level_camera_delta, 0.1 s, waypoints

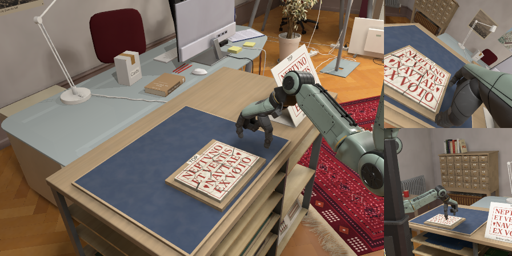R 173 663 934, 0 100 0, -77 0 64, 55, tips 19 6 148, 19 107 150, 8 53 89, -13 48 80. Base. Camera 777, -3 55 84, 100 5 0

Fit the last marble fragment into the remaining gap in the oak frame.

done
